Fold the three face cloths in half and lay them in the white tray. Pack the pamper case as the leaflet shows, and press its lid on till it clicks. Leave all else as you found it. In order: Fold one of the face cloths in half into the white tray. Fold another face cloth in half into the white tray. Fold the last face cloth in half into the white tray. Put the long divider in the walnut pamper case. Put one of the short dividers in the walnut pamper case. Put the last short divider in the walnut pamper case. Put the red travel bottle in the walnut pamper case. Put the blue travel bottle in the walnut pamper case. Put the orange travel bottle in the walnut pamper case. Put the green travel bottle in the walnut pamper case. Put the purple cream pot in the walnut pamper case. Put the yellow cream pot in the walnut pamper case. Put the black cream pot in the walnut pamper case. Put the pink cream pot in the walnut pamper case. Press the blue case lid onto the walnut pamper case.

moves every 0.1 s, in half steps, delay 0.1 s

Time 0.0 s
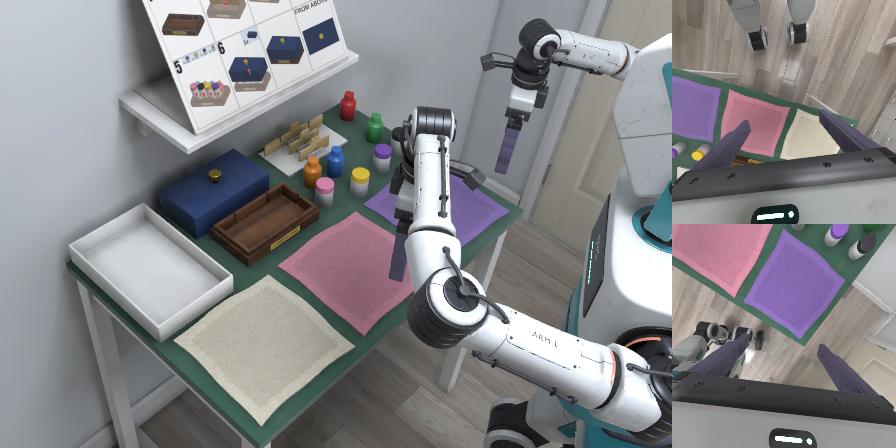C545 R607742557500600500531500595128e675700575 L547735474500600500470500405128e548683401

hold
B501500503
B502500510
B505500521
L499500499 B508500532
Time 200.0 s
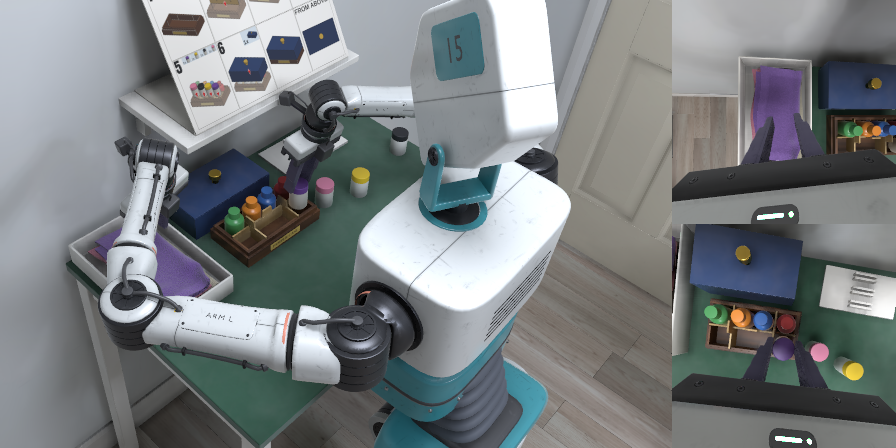C545 R497772555481597517567500574039e580721566 L429765506484595528555485582037e444708412

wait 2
R500502500
R500504500
R500508500
R500510500
R501510501
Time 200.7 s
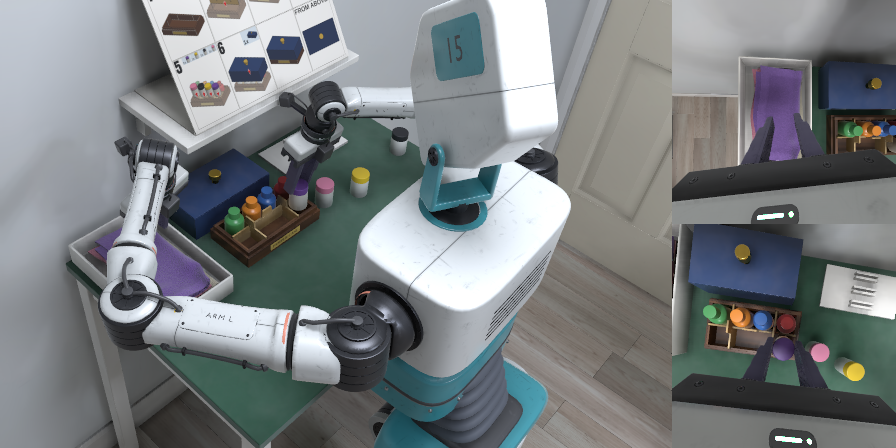C545 R497773555481597517567500574039e581721566 L429765506484595528555485582037e444708412

R501508501
R500506500
R500504500
hold
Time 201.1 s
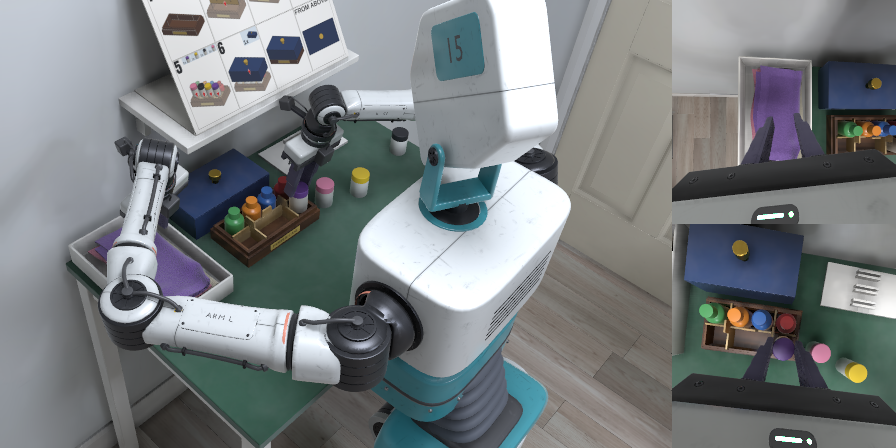C545 R497775555481597517567500574039e581722566 L429765506484595528555485582037e444708412

hold
R500500500
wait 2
R500504500
R500510500
R500514500
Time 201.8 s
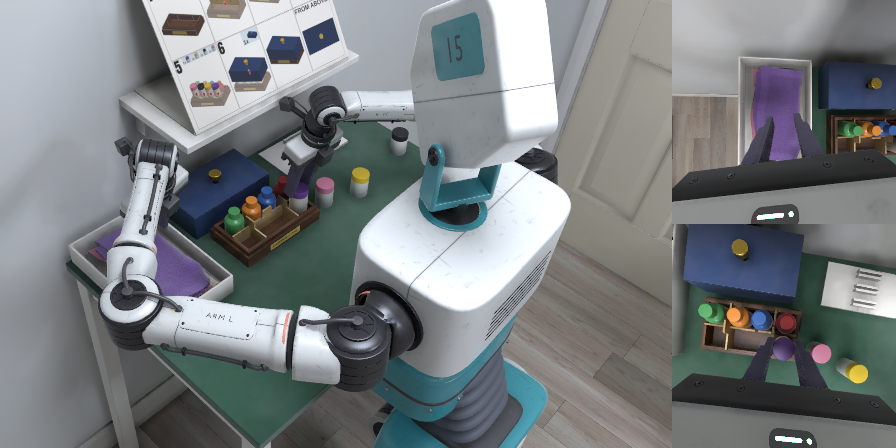C545 R497776555481597517567500574039e581723565 L429765506484595528555485582037e444708412

R500516500
R500516500
R500514500
R500510500
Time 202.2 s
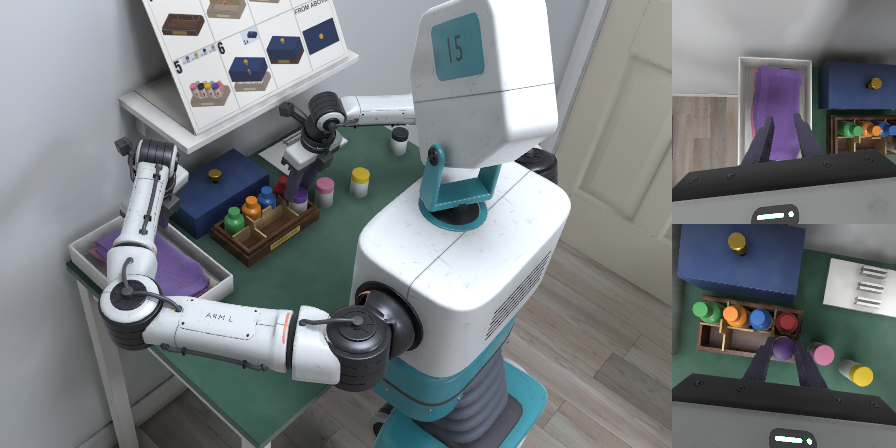C545 R497780555481597517567500574039e581724565 L429765506484595528555485582037e444708412

R500506500
R500504500
hold
hold
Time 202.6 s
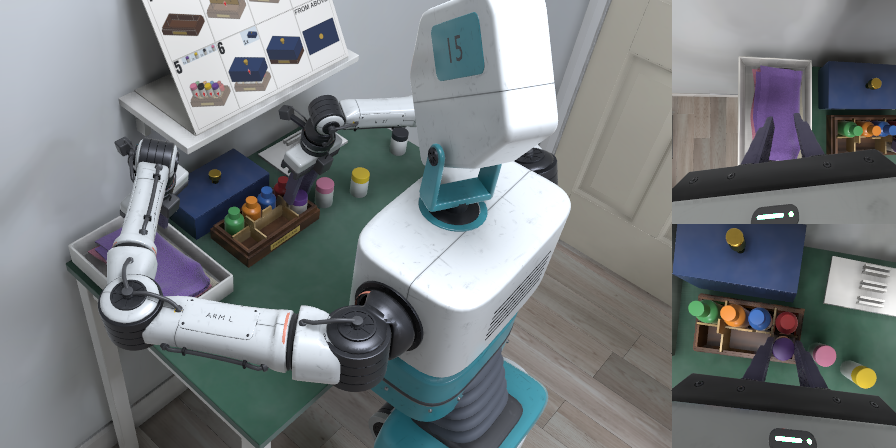C545 R497781556481597517567500574039e582725565 L429765506484595528555485582037e444708412

R500500500500500500510
R500500500500500500504
hold
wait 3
R500500500500500500507
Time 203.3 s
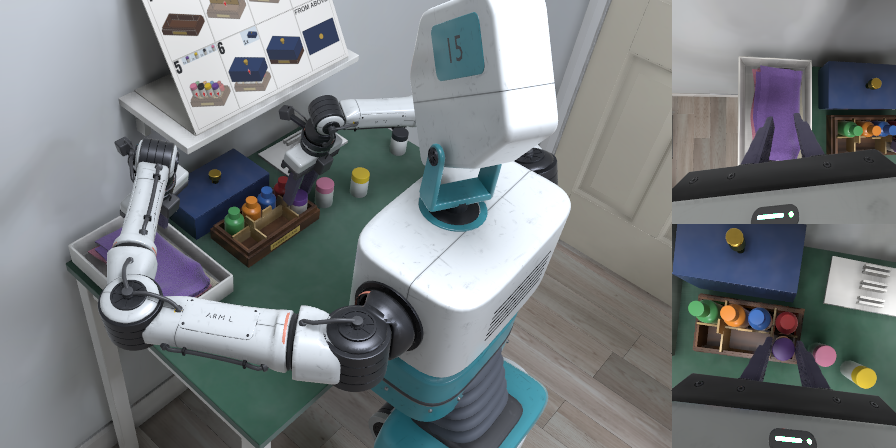C545 R497781556481597517567500574043e582725565 L429765506484595528555485582037e444708412

hold
hold
hold
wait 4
R501478499
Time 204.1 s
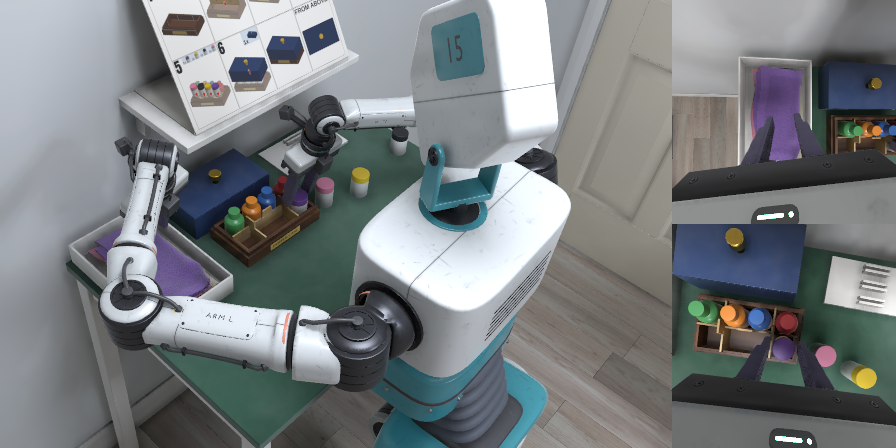C545 R497781556481597517567500574050e582725565 L429765506484595528555485582037e444708412

R504458496500500500504
R510458496500502500500
R518468502500502500506
R536480518500504500500
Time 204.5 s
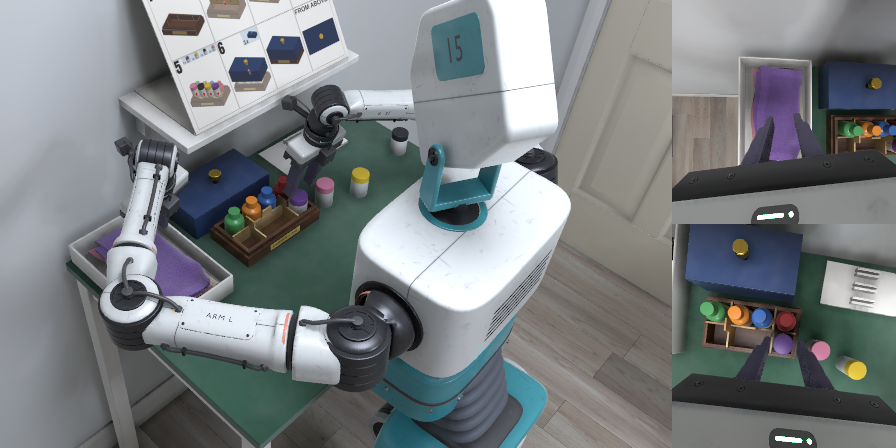C545 R499773555481597517568500573050e583721566 L429765506484595528555485582037e444708412

R554490534500504500509
R565496546500504500500
R570498552500506500500
R572500550
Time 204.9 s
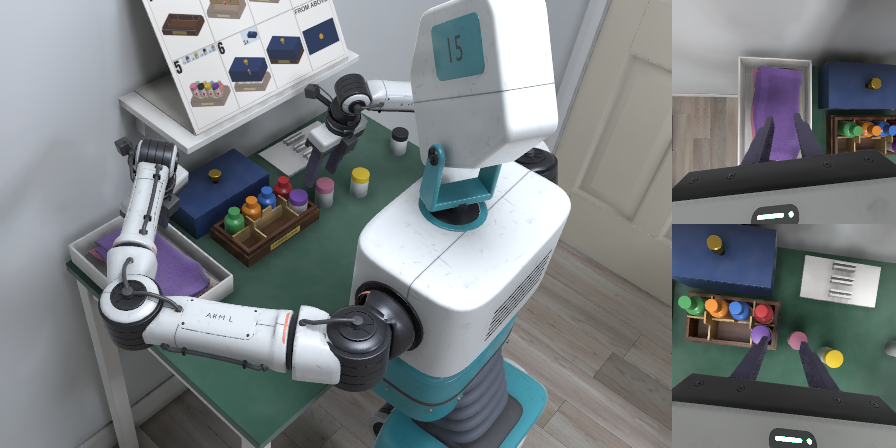C545 R511771563481596518570500571059e594720568 L429765506484595528555485582037e444708412

R571502549499504499500
R569504550
R568506549501504499500
R557510540501504499500
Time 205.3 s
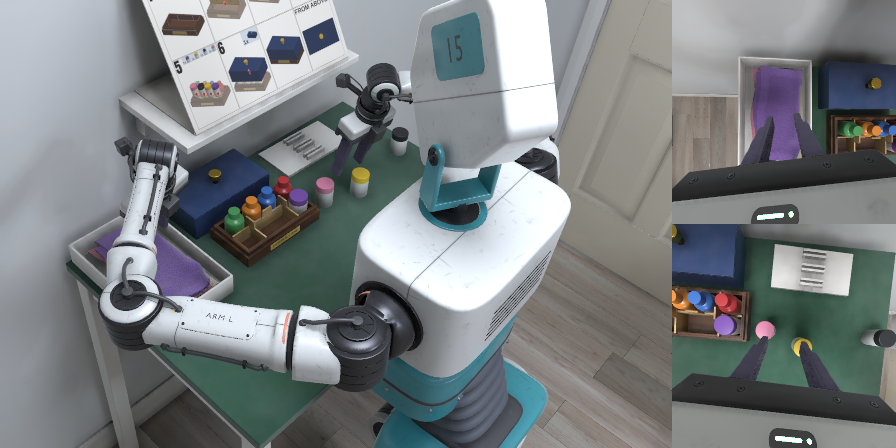C545 R527772574482597518572500569059e611717567 L429765506484595528555485582037e444708412

R539516530500504500500
R516534518
R501548510
R494546505
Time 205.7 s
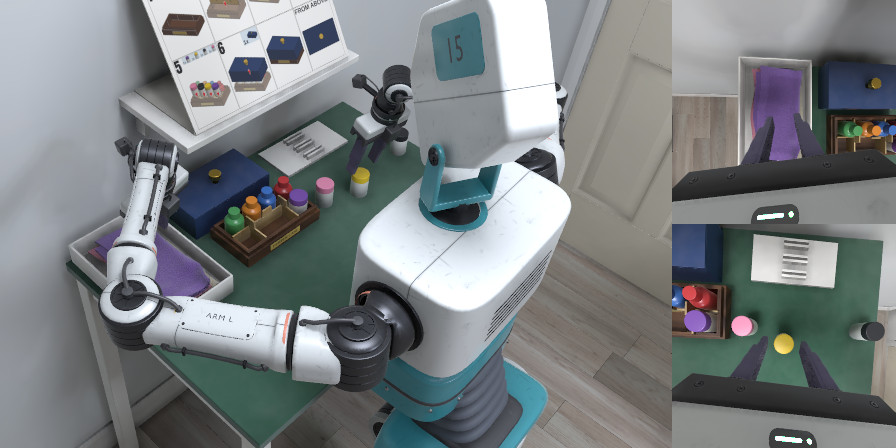C545 R534778580482597519574500568059e621716565 L429765506484595528555485582037e444708412

R494532505
R497516503
hold
hold
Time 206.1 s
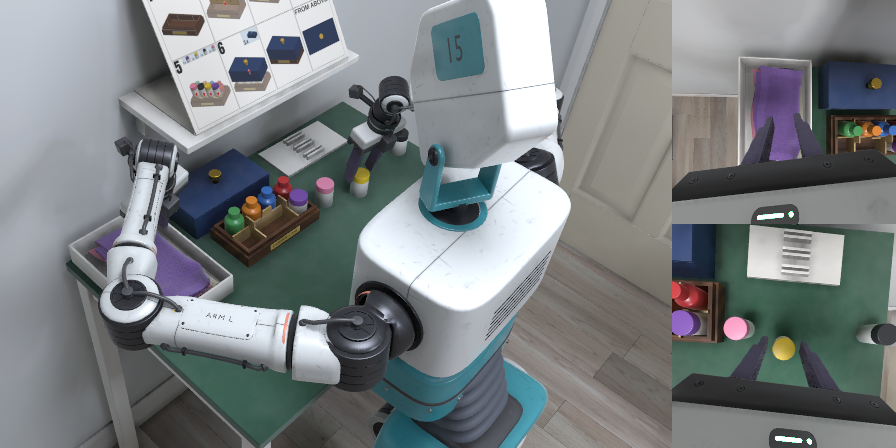C545 R533784581482597519574500568059e620718565 L429765506484595528555485582037e444708412

hold
hold
R500500500500500500489
hold
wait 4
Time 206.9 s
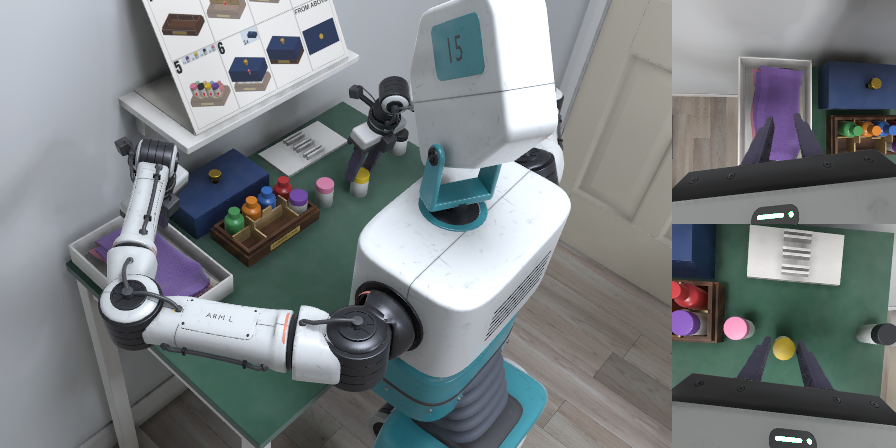C545 R533784581482597519574500568048e620718565 L429765506484595528555485582037e444708412

R500500500500500500488
hold
hold
hold
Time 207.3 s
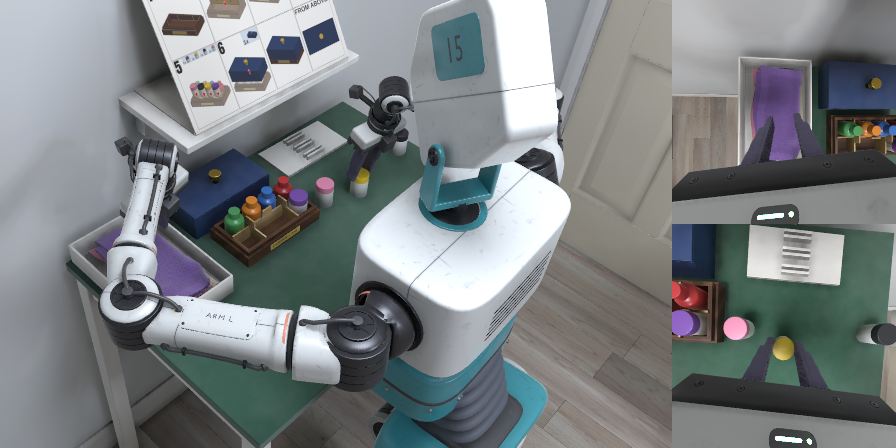C545 R533784581482597519574500568039e620718565 L429765506484595528555485582037e444708412

R500500500500500500496
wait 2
R500484500
R500464500
R497446500
R492438497500498500500
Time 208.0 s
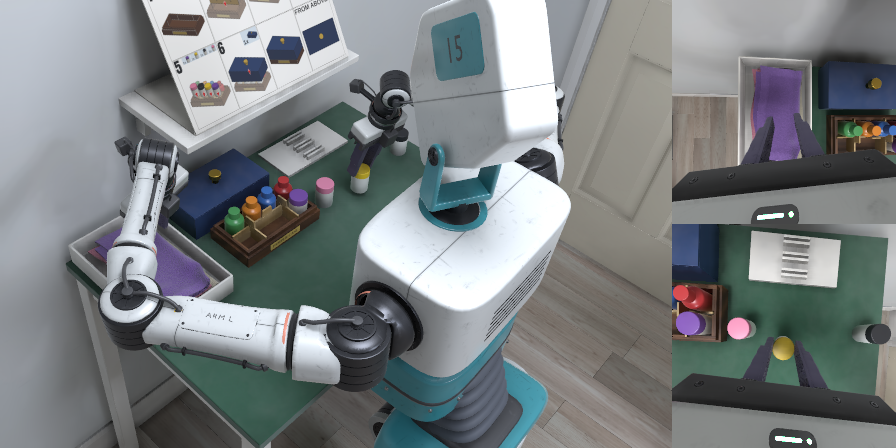C545 R533777581482597519574500568039e620716565 L429765506484595528555485582037e444708412

R478438491
R465444483500498500500
R456462476500496500500
R452478469500496500500
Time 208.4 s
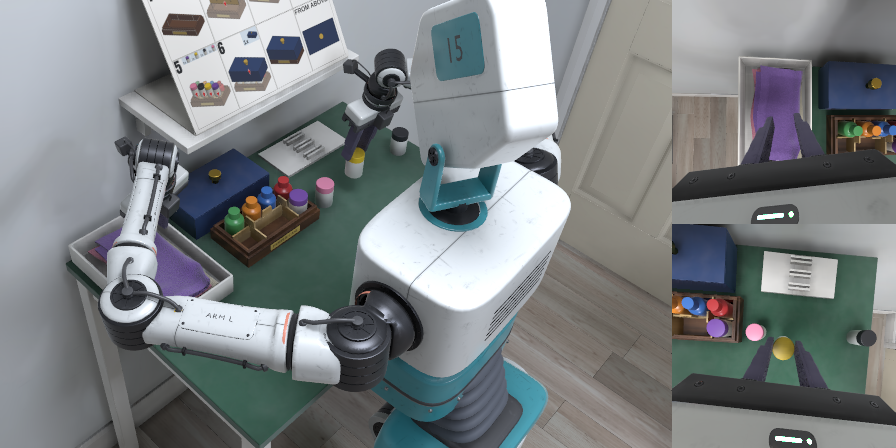C545 R526765577482597519572500569039e611715568 L429765506484595528555485582037e444708412

R449486463500496500500
R445490459
R443492454500498500500
R445496453500496500500
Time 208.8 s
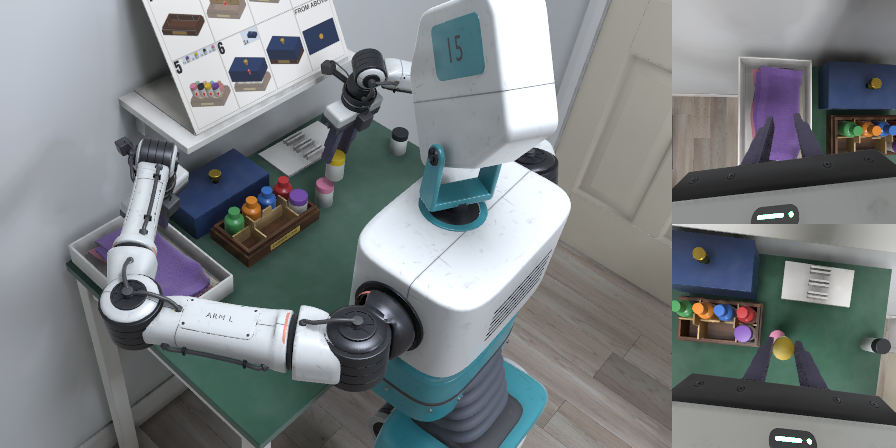C545 R514763568482597518571500571039e598716569 L429765506484595528555485582037e444708412

R448496456500496500500
R449496454500496500500
R449498454499496501500
R448500453500496503500
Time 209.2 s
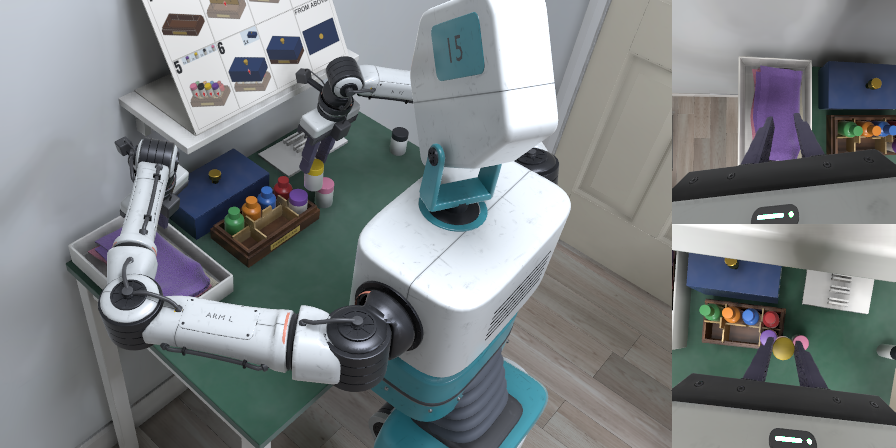C545 R502762558482597517568500573039e584717567 L429765506484595528555485582037e444708412

R446500452
R446502452500498500500
R455508460
R468514472
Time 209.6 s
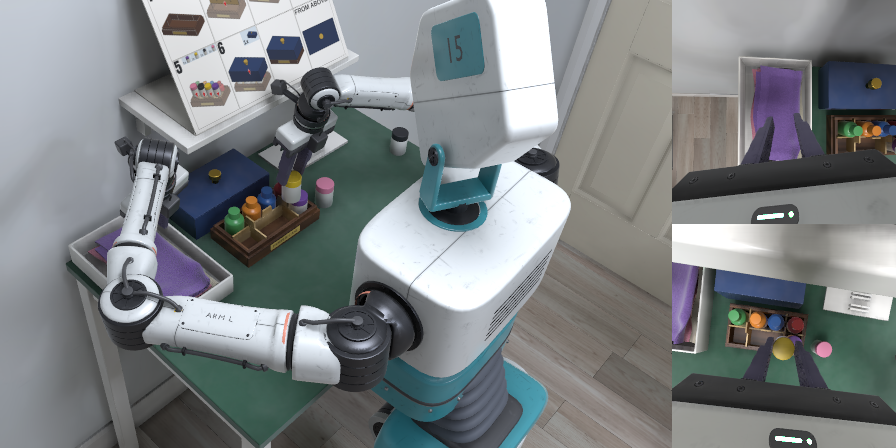C545 R491763548481597517567500574039e571717563 L429765506484595528555485582037e444708412

R485520487
R494528497
R499526501
R500522500
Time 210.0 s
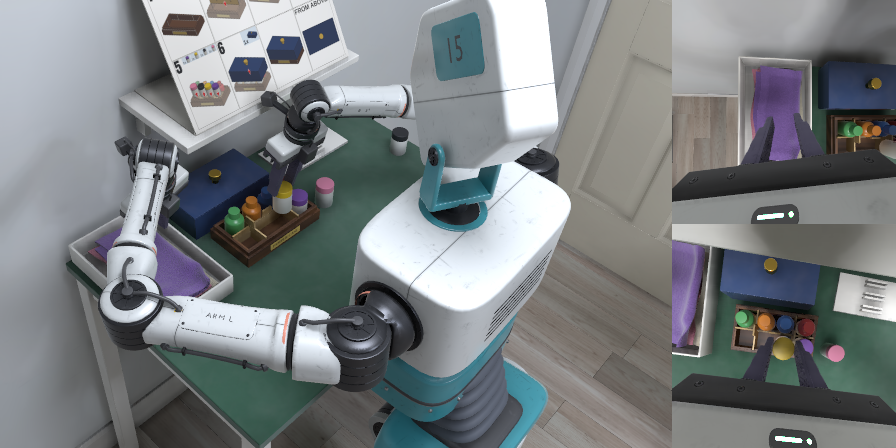C545 R489768546481597517567500574039e569720562 L429765506484595528555485582037e444708412

R500518500
R500516500
R501510501
hold
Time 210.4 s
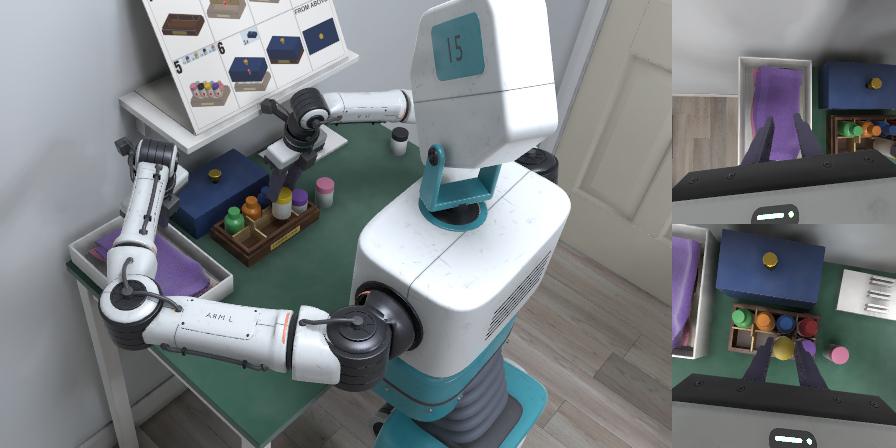C545 R489772546481597517567500574039e570721562 L429765506484595528555485582037e444708412

hold
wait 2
R497500497
R496502496
R496506496
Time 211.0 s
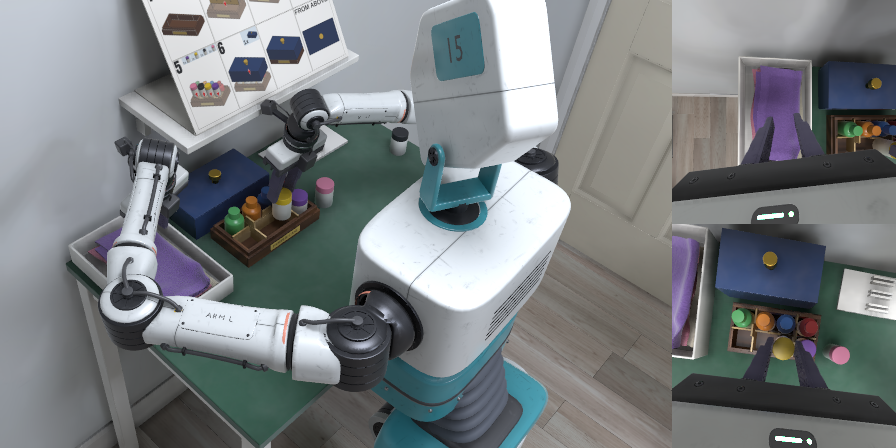C545 R488772546481597517567500574039e570721562 L429765506484595528555485582037e444708412

R497508497
R499508499
R500508500
R500510500
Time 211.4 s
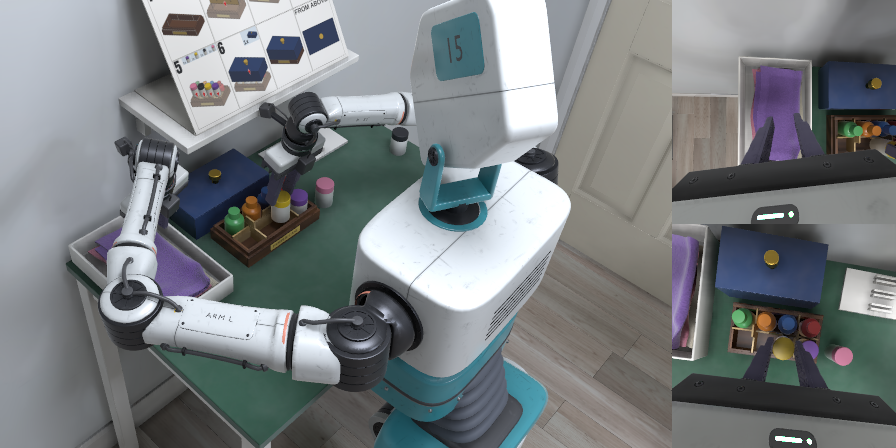C545 R488774545481597517567500574039e569722562 L429765506484595528555485582037e444708412

R501510499
R501508499
R500506500
hold
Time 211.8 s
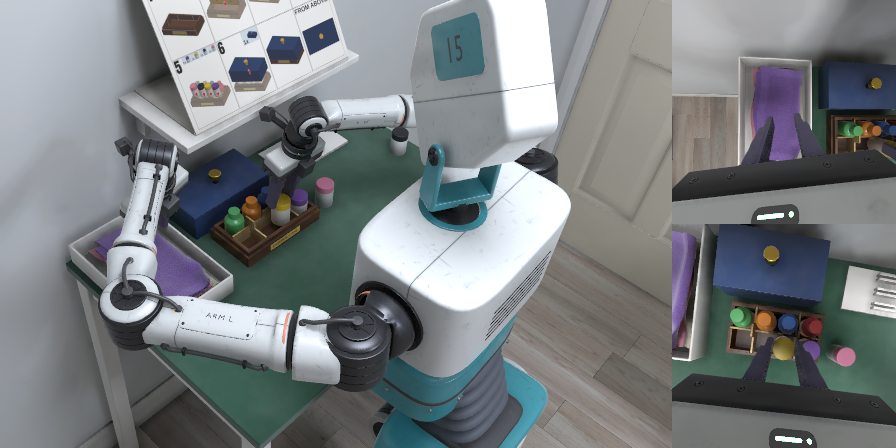C545 R488776545481597517567500574039e570723562 L429765506484595528555485582037e444708412

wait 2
R500502500
R500506500
R500512500
R500514500
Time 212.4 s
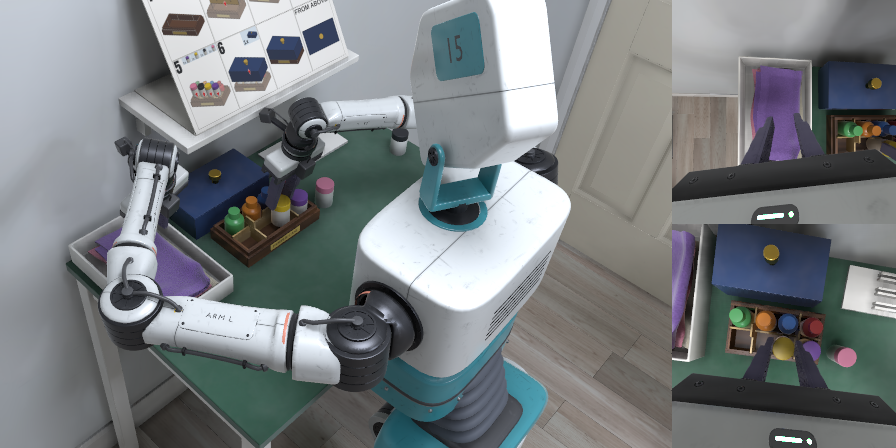C545 R488777545481597517567500574039e570724562 L429765506484595528555485582037e444708412

R500514500
R500512500
R500510500
R500508500
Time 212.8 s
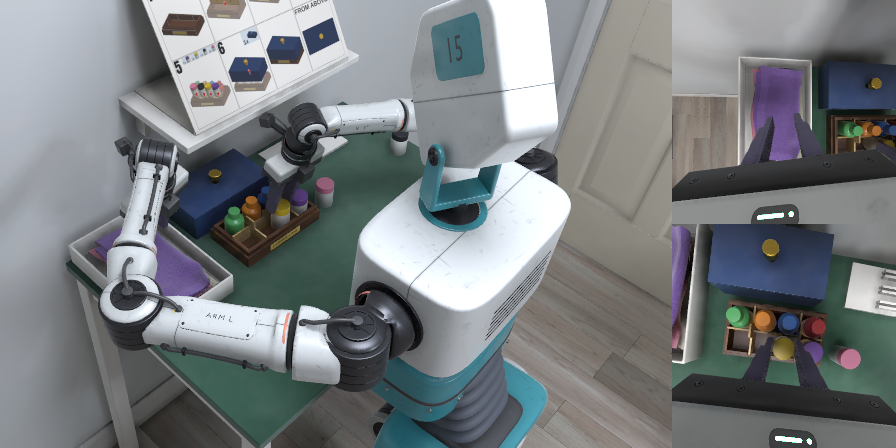C545 R488780545481597517567500574039e570725561 L429765506484595528555485582037e444708412

hold
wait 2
R500500500500500500510
hold
R500500500500500500506
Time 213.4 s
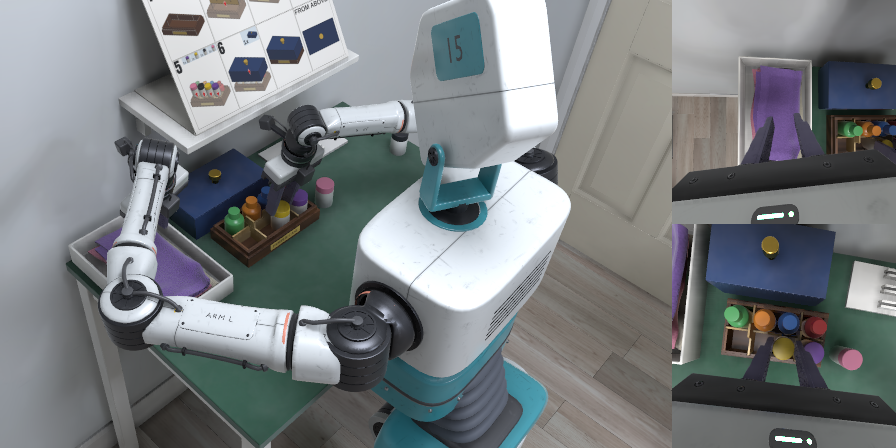C545 R488781545481597517567500574039e570725561 L429765506484595528555485582037e444708412

hold
hold
hold
hold
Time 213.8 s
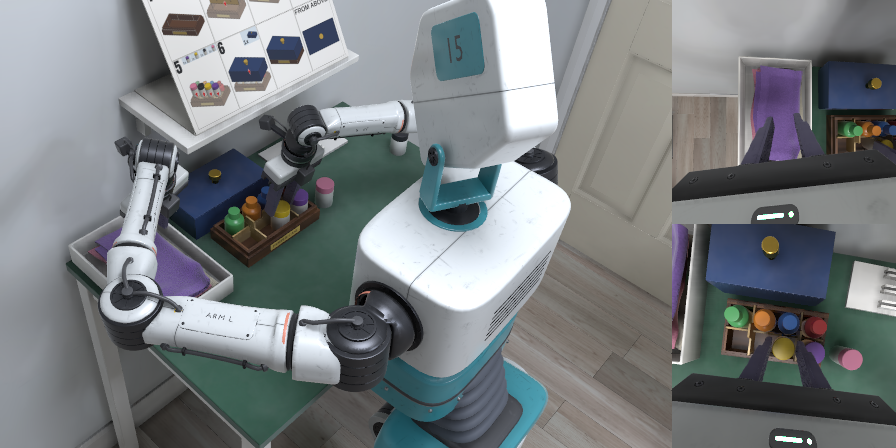C545 R488781545481597517567500574045e570725561 L429765506484595528555485582037e444708412

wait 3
R500494500
R500486500
R500484500
R503484500500500500503
R515476505500502500500
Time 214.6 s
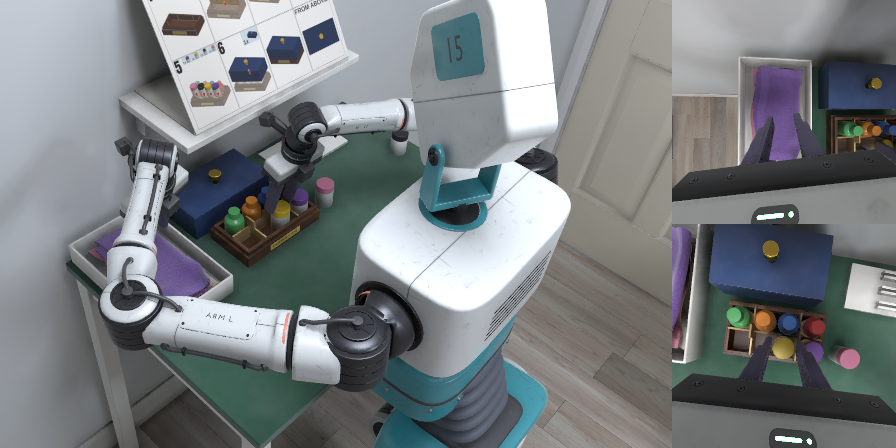C545 R488778545481597517567500574045e570724562 L429765506484595528555485582037e444708412

R528466512500506500506
R539472524500508500500
R547484536501508499500
R551492546500506500500
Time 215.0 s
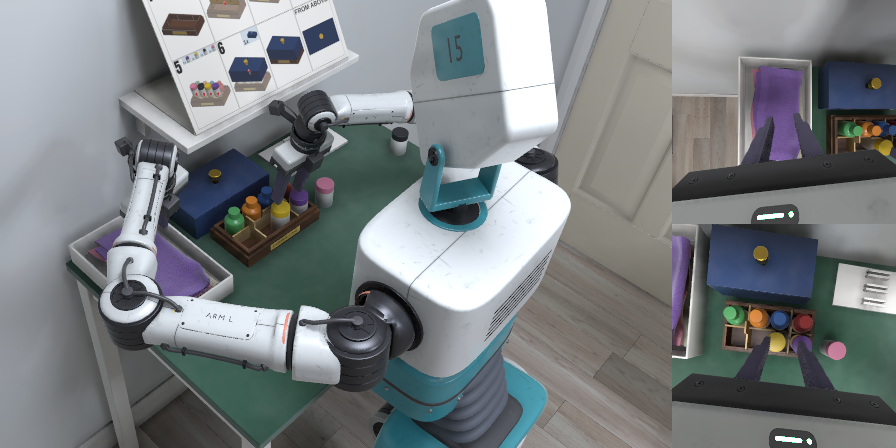C545 R495772549481597518570500571051e577721565 L429765506484595528555485582037e444708412

R552498550499506499503
R555502553499506499500
R556500557500506500500
R559500560500506500500
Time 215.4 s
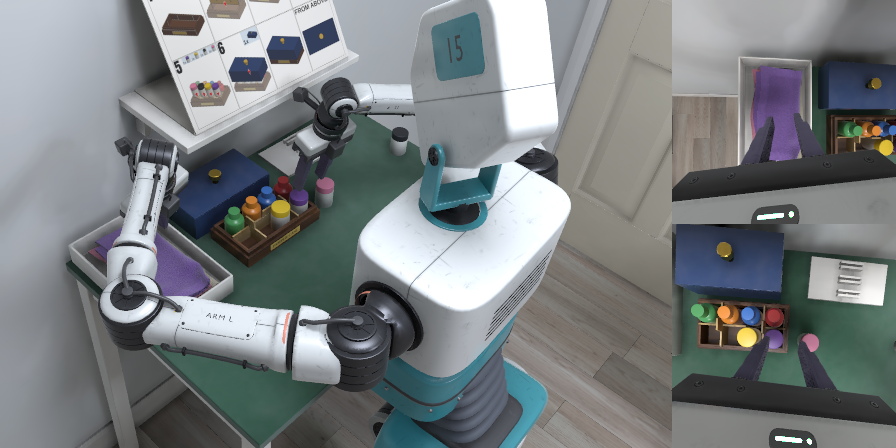C545 R507771561482597519574500568054e592720568 L429765506484595528555485582037e444708412

R559500560500506500503
R560500564501508499500
R560500564501508499500
R560500564500506500500
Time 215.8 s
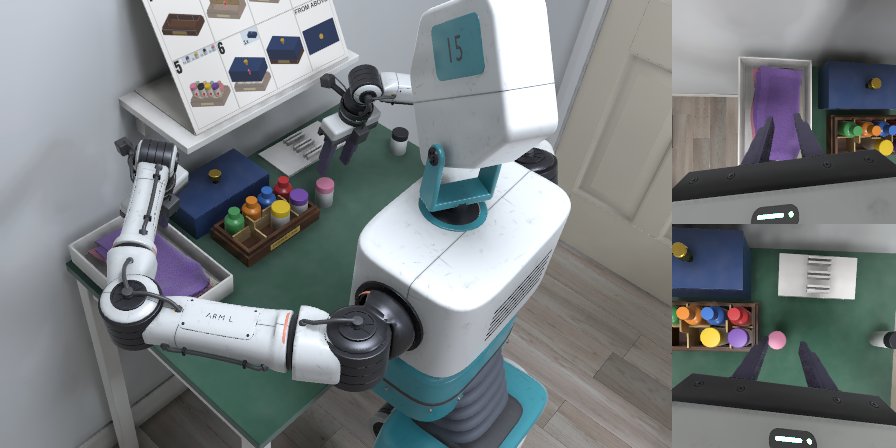C545 R520771575483597520577500564057e607717568 L429765506484595528555485582037e444708412

R560500564500506500503
R560500564500506500500
R559500563500506500500
R559500566501508499500
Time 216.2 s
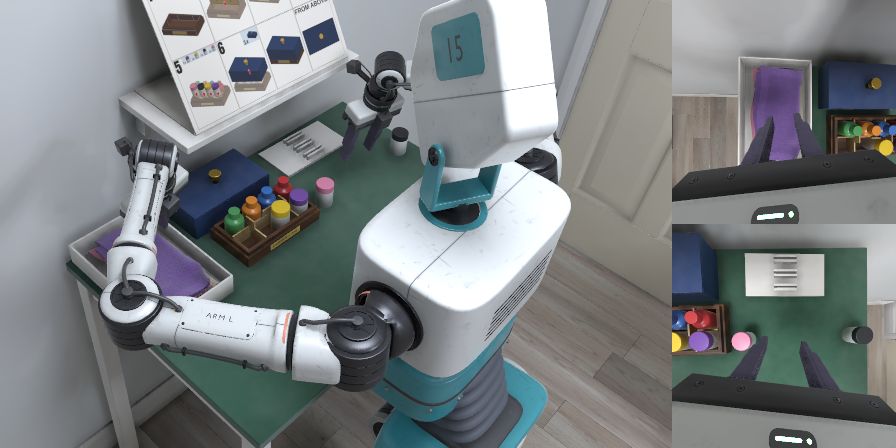C545 R533771589484597520580501560060e620714566 L429765506484595528555485582037e444708412

R559500566501508499500
R563502570500508500500
R567504577500508500500
R564504577500506500500
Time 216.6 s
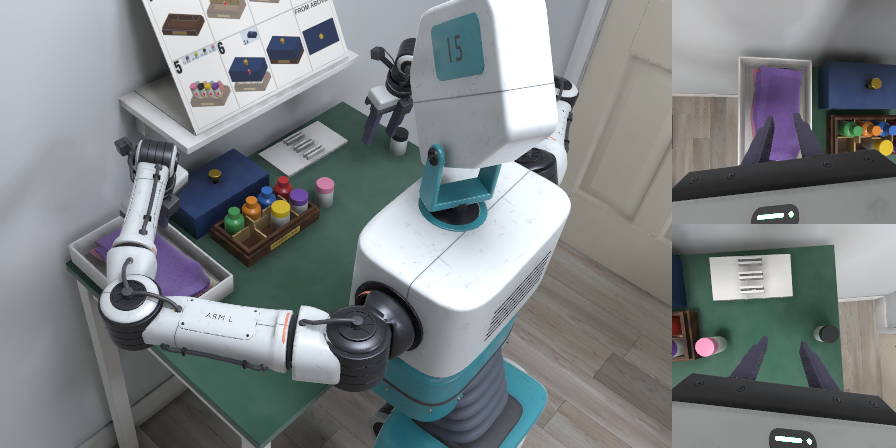C545 R547772604485597521583500555060e628712563 L429765506484595528555485582037e444708412

R557504573500506500500
R545508559501508499500
R531514545501508499500
R513532529
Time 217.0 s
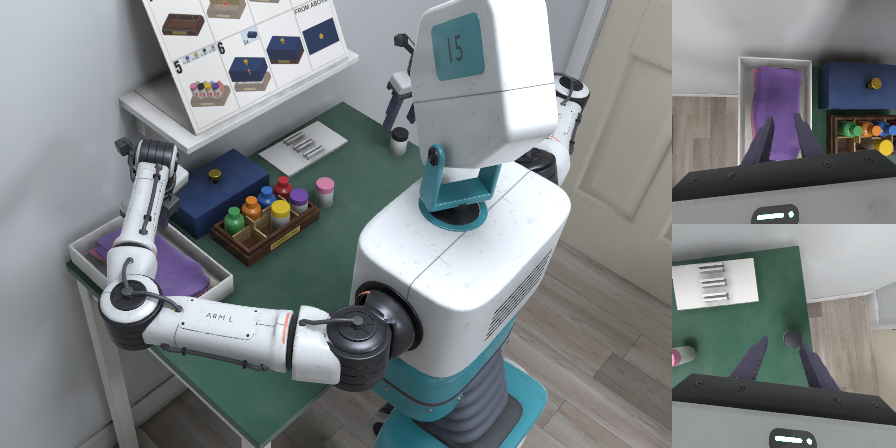C545 R558773618486597522586501552060e630712562 L429765506484595528555485582037e444708412

R501546516
R497546508501502499500
R497534506
R497518503
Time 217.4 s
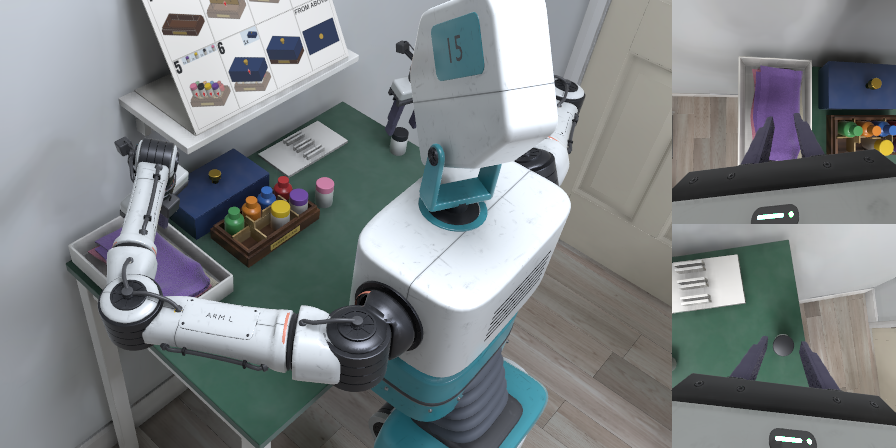C545 R559782622488597522587500549060e628714563 L429765506484595528555485582037e444708412

hold
hold
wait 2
R500500500500500500488
hold
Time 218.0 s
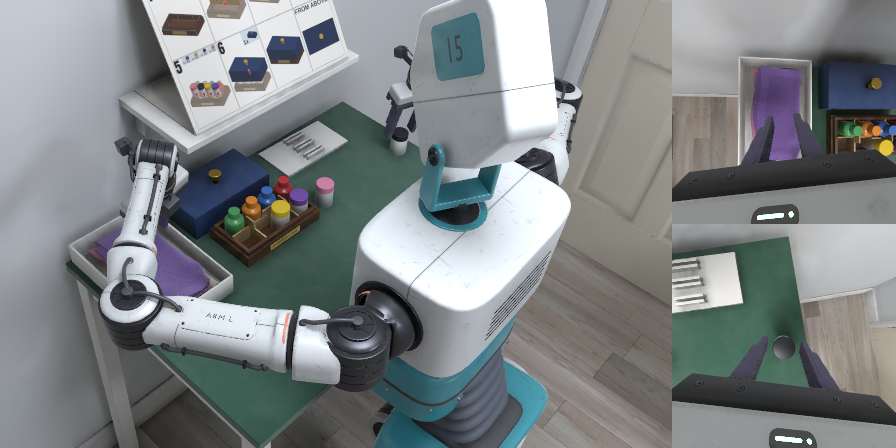C545 R559784623488597523587500549060e628714563 L429765506484595528555485582037e444708412

hold
hold
R500500500500500500488
hold
